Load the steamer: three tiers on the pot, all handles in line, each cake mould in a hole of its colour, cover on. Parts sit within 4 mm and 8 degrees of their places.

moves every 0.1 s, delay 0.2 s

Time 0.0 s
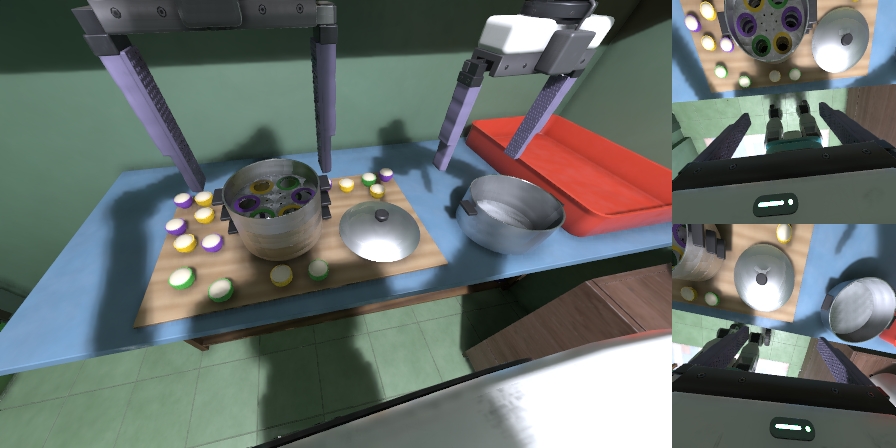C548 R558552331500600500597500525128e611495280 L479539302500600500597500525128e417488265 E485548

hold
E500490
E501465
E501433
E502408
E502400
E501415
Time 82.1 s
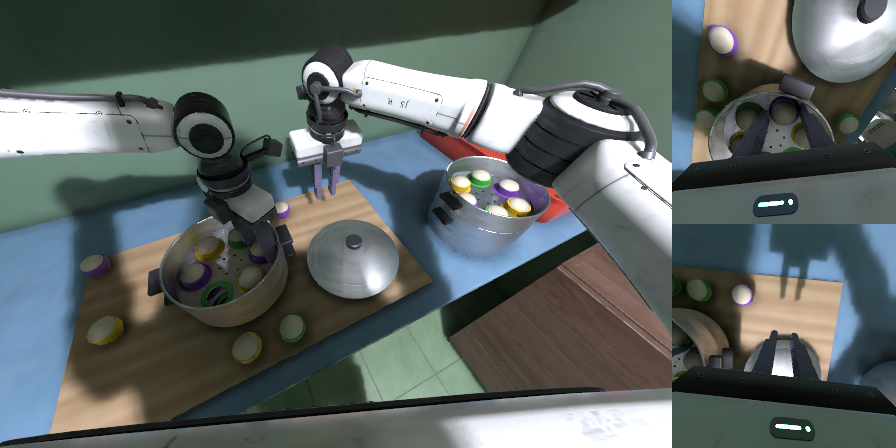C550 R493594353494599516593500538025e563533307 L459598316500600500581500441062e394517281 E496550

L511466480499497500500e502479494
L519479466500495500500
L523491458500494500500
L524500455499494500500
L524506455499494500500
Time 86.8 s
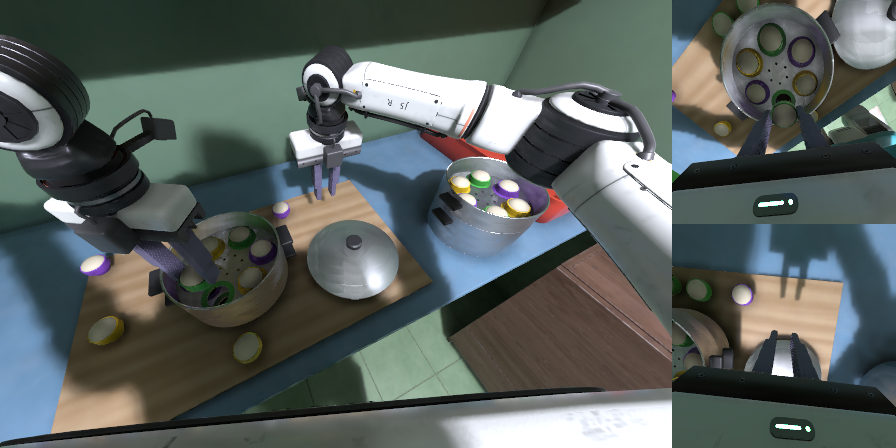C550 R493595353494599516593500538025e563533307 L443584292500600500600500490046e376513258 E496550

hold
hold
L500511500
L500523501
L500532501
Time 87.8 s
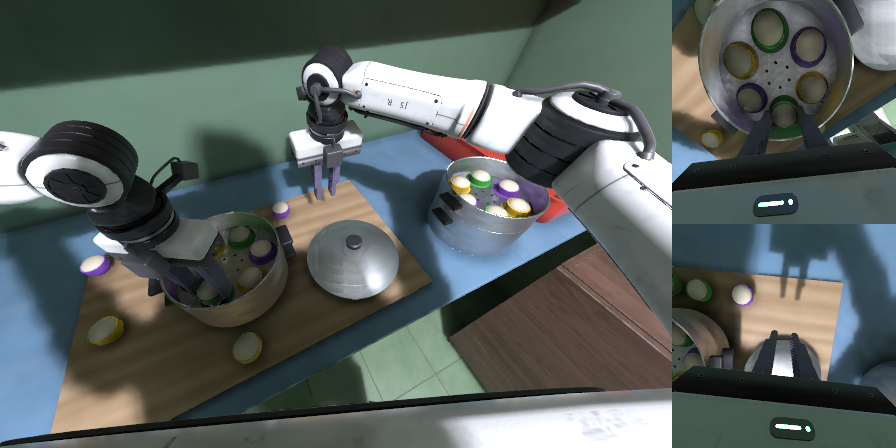C550 R493594353494599516593500538025e563533307 L443601292500600500600500490046e376519262 E496550

hold
L500498500
R498499496500501501500 L500489500
R496498491500503501500 L498479501500501500500e499490494
R493498486500504500500 L487472504500505500500e493490484
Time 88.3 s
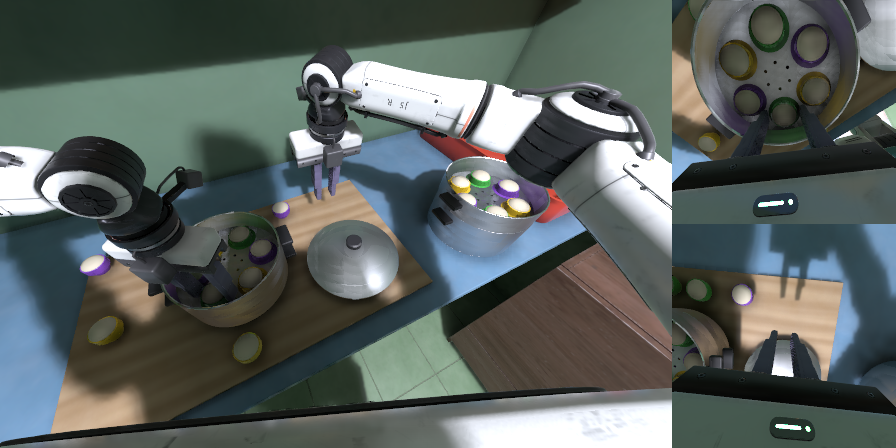C550 R493594353494599516593500537025e564533307 L443601292500600500600500490057e376519261 E496550

R491497482500505500500 L474470507500510500500
R488496477500507500500 L461480510500514500500
R487495474501508500500 L453493512499517500500
R487495472501508500500 L450500513499518501500
R486496472500508500500 L449502514500518501500
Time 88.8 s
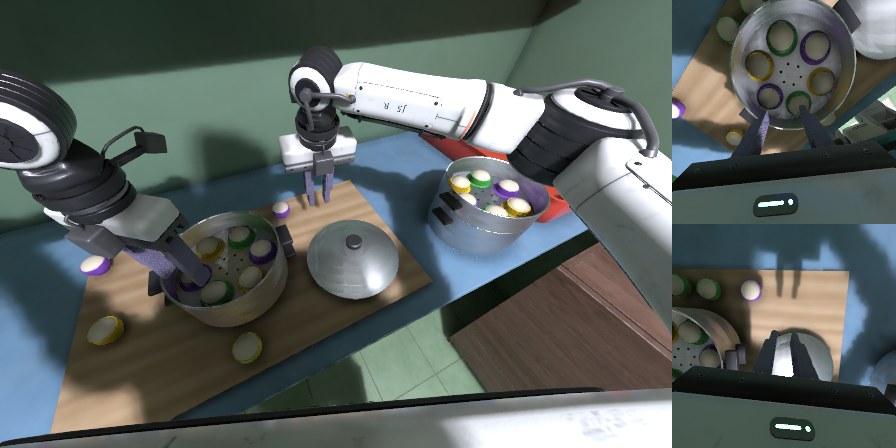C550 R488592343495598517596500528025e562532307 L430588296501600500596499473057e369520248 E496550

R486495472500508500500 L449504514501518501500
R486495472500508500500 L449508514500518501500
R487495471500508500500 L449511514500518501500e496506487
R487495472500508500500e485500499 L450514514501518501500
R487496473500507500500 L450515514501518501500
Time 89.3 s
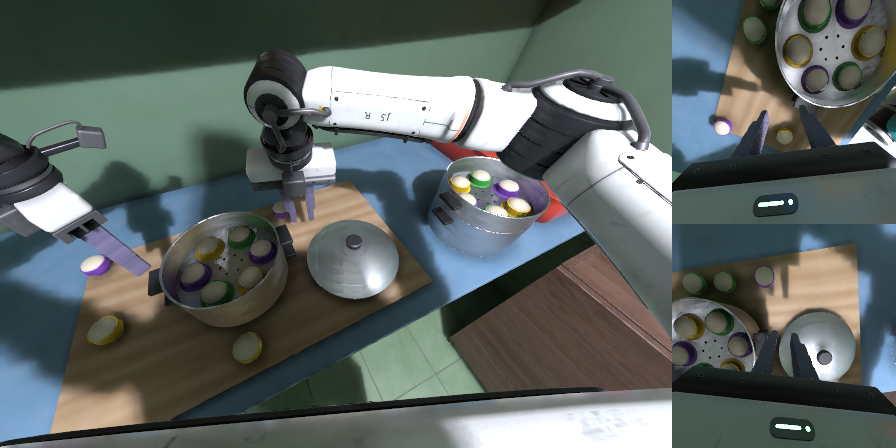C550 R481590327498598520599500512025e556529307 L402591303501600499581499442057e364526237 E496550

R488497475500507500500 L450517513500518501505
R489496478500506500500 L451516514501518501500
R491497481500505500500 L453516514501517501500
R493497484500505500500 L459514512501515501500
R494498488500504500500 L467511510501512501500e502497508
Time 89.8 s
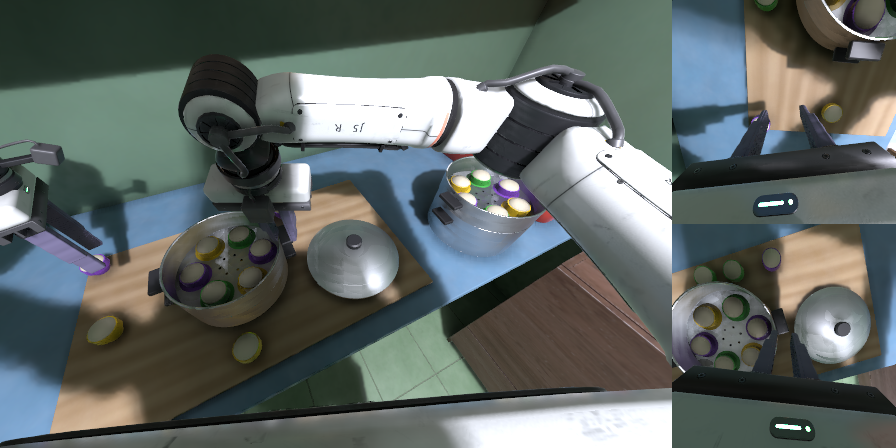C550 R474587313500598521600500499025e547528306 L374599310501600500557499418062e364529237 E496550

R495498491500502500500 L476508508501509502500
R497499494500501500500 L484505506501506502500
L492503503500503501500
R500500499
hold
